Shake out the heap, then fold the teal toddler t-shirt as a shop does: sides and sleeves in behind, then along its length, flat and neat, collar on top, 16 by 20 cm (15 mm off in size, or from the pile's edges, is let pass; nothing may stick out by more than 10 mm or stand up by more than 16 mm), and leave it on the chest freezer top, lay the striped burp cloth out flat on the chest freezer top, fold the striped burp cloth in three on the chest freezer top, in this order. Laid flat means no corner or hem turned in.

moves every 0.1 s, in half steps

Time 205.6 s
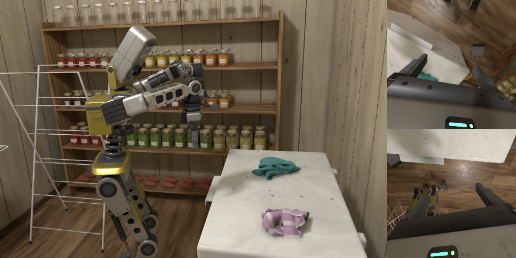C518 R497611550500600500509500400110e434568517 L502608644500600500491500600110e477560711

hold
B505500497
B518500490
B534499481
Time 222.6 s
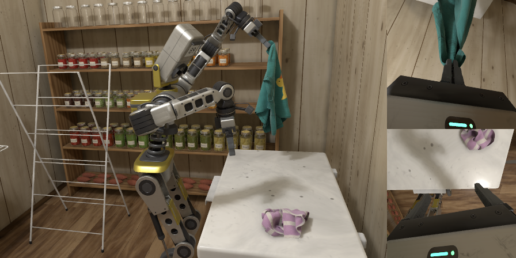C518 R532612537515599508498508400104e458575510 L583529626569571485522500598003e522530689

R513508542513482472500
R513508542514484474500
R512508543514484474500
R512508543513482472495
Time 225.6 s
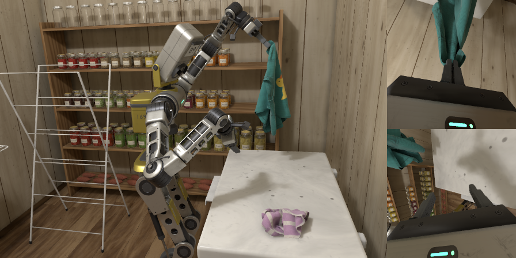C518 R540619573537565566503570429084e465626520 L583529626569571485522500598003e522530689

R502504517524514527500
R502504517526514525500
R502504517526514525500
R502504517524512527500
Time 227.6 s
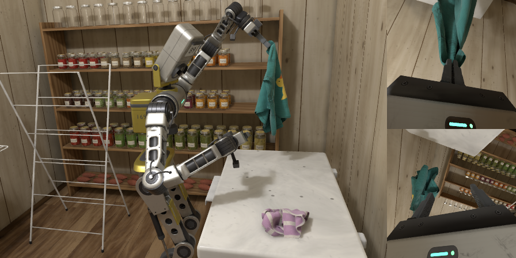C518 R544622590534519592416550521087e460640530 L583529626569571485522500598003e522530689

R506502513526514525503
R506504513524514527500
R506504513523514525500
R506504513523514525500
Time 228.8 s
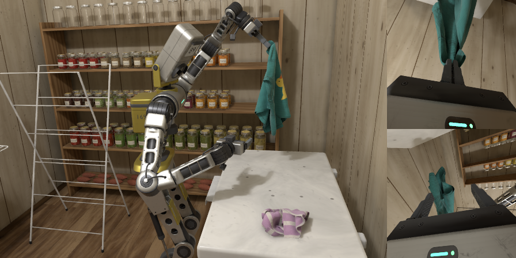C518 R547624596549500587413500549090e452645536 L583529626569571485522500598003e522530689

R520506528507512502500
R537510553515524502492
R546512566520530504500
R547514568521530505493e515540556
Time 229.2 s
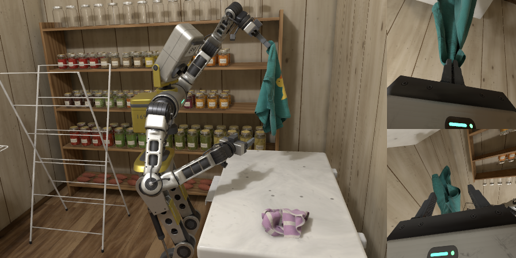C518 R554626606561494579421493561076e454649542 L583529626569571485522500598003e522530689

R546514566521530505500e516542566
R546514566521532505493e514544587
R543514566520532504500e506548621
R542514562518528502500e498542639
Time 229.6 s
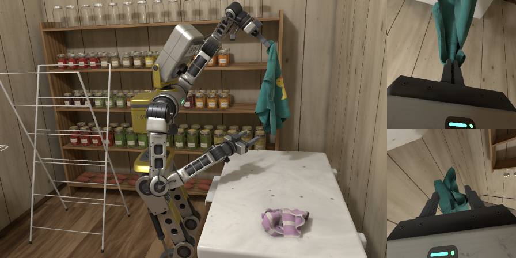C518 R564629620577485562437480575062e457659561 L583529626569571485522500598003e522530689

R526510538513518502500e502518577
R509504513e510498496
Re515492460
Re515492460
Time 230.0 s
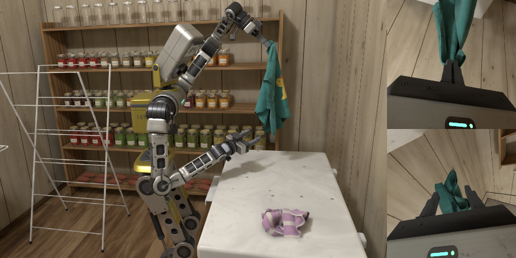C518 R567630624582483554443476578062e459661567 L583529626569571485522500598003e522530689

Re515492465
R501500504501500501493e512494481
R516506524507510502500e498514561
R531512547514522504500e487524632
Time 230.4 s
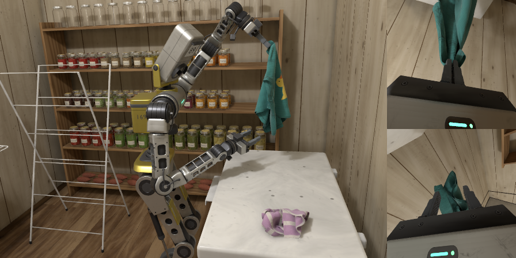C518 R570631628585481550447472580055e461661567 L583529625569571485522500598003e522530689

R526510541511518503500e488514613
R510504518
hold
L500500497
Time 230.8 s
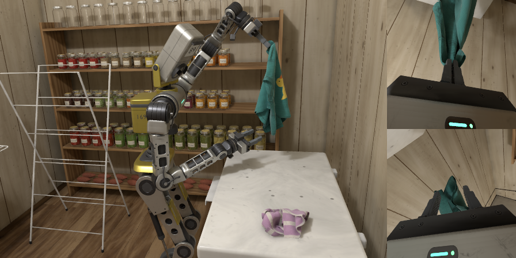C518 R572632631588481544452469582055e460663582 L583529626569571485522500598003e522530689

R500500500500500500500
hold
hold
hold
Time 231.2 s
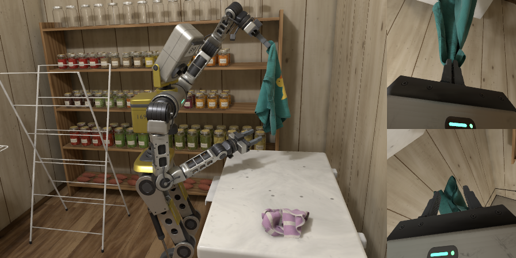C518 R572632631588481544452469582055e460663582 L583529626569571485522500598003e522530689

hold
hold
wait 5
R518496508500496500500
R536492519501492501497
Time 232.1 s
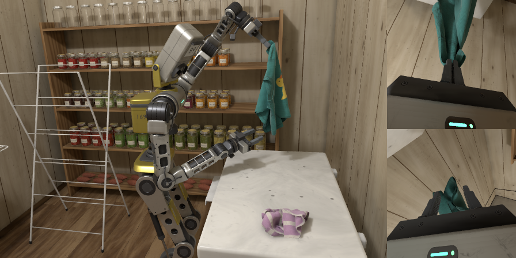C518 R573631632587481545451469582055e461663581 L583528626569571485522500598003e522530689

R544490522501490501500e555498507
R543490524501490501500
R543488524501492499500
R540490521500492500500
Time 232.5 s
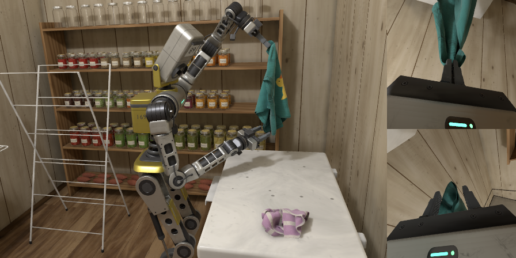C518 R583629637584480551446468578052e474662582 L583528626569571485522500598003e522530689

R525494513
R508498503500498500500
hold
R500500500500500500482
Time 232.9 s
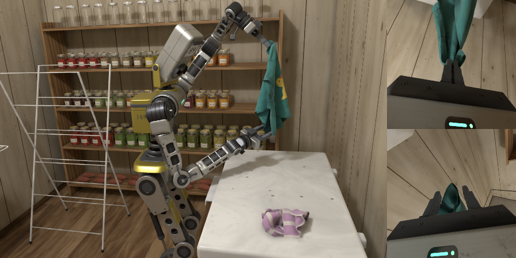C518 R586628638583480553444468576052e478661580 L583528626569571485522500598003e522530689

hold
hold
hold
R499500499500500500483
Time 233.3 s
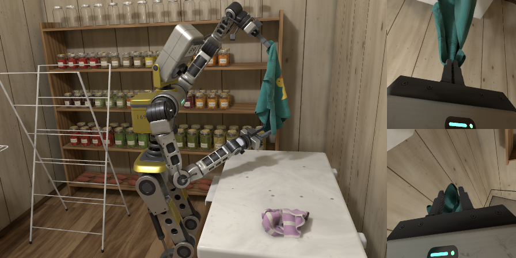C518 R586628639583480553444468576019e478661581 L583528626569571485522500598003e522530689

hold
hold
R500500500500500500483
hold
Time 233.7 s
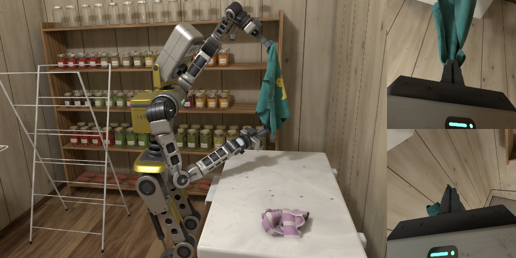C518 R586628638583480553444468576003e478661581 L583529626569571485522500598003e522530689

hold
hold
hold
hold
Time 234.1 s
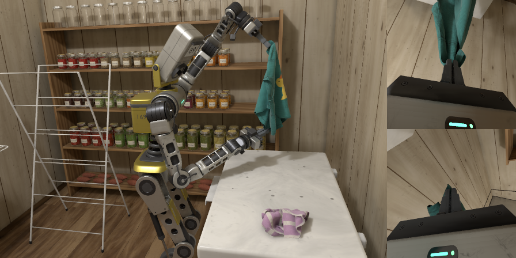C518 R586628638583480553444468576003e478661581 L583528626569571485522500598003e522530689

hold
hold
hold
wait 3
R492488483490494501500 L505510517
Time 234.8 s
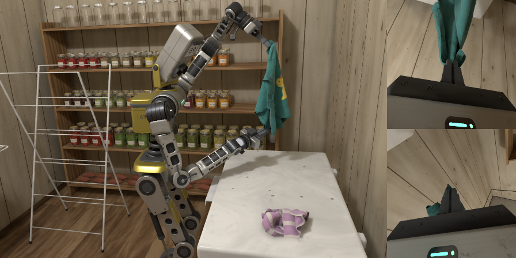C518 R586628638583481553444468576003e478661581 L583529626569571485522500598003e522530689

R485474465479486503500 L507518534
R482468457474484504500 L509524543
R484468458476484506500 L509524543
R484468455476484506500 L509524543
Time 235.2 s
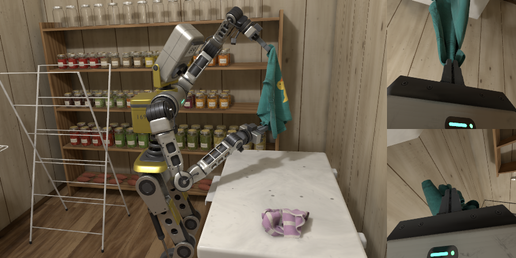C518 R582621629576495564436479574003e482658568 L585534635569571484522500598003e525532699

R484470455474482504500 L509522543
R484470455474482504500 L509524543
R481468455474484504500 L508524541
R481468455474484504500 L508524541
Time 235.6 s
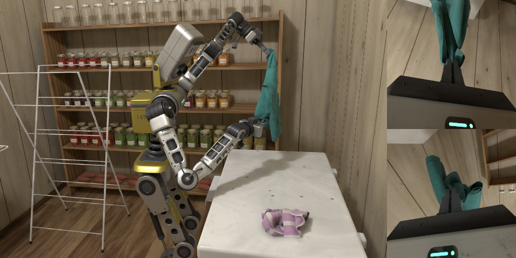C518 R578615620568510573428490569003e488649550 L587539644569571485522500598003e526535709

R481470455476484503500 L509522543
R483470454476484503500 L511524542
R484468458476484506500 L508528539
R490452471475488509500 L503548521e499518538
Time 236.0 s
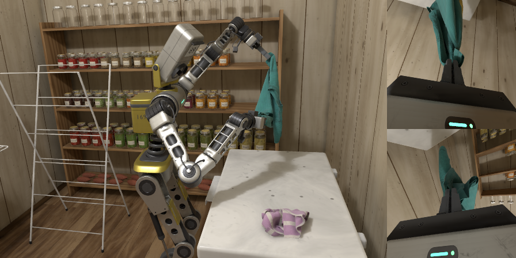C518 R575608610559526577421499561003e492637537 L589545652569571485522500598003e527539718

R495436486475492511500 L500572506
R496430493475494514500 L497588497
R496428493476494516500 L496590496
R496428496476494516500 L495588494
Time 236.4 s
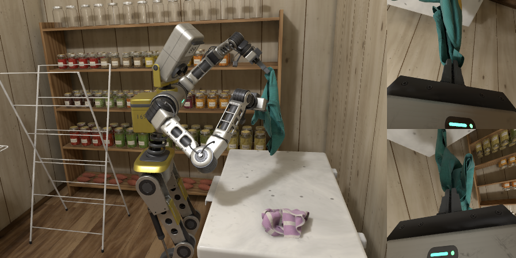C518 R574595609552543573418501558003e506621534 L588561652569571485521500598003e528545725

R496428496477494513500 L495586494
R496426493477494513500 L495586494
R496426493477494513500 L496588496e509526513
R496426493475494514500 L496588496e510524508
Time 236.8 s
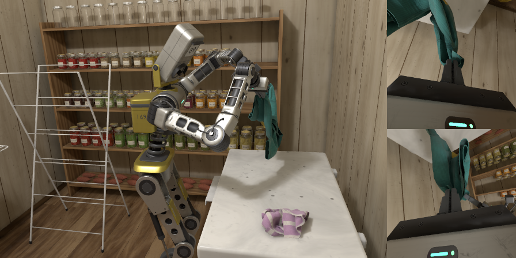C518 R573578607543563565415502553003e518602537 L587582650569571485521500598003e531551728

R495426491475494514500 L496586496
R495426491477494513500 L495586494
R495426491477494513500e513392529 L495588494
R495426491477494513500e497380524 L495588494
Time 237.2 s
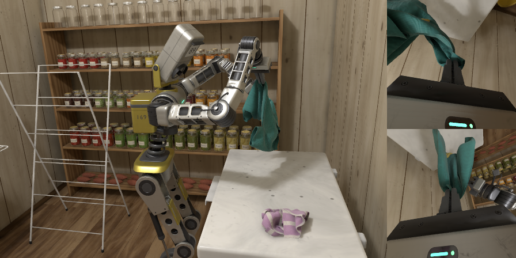C518 R572564605533576556413501550003e524581544 L587598649569571485521500598003e534558729

R495424491477496513500e489378529 L496588496
R495424491477496513500e485382543 L496586496
R495430491479494513500e482392551 L495580497500500500521
R497454494488496508500e485434537 L490544504
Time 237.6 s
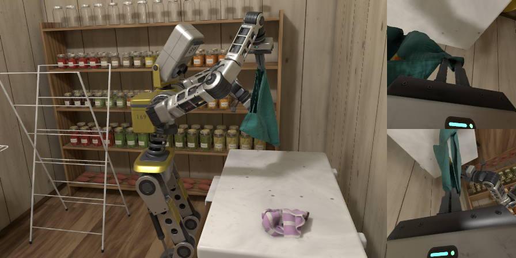C518 R571548604522587543411500546003e521556553 L586616649569571485521500598018e538565727

R497482497496500501500 L485502513500500500529
L485480519
R500500500500500500500 L485478519500500500523
L485480519
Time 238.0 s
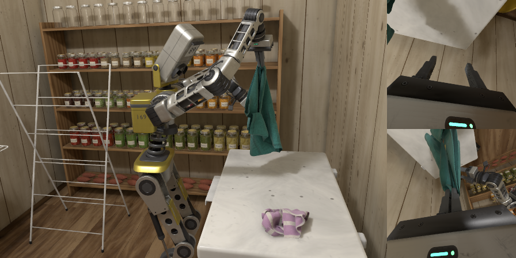C518 R570546603522588542411500546003e520553554 L582615652569571485521500598070e536564731

L485482519
L489488512
hold
hold
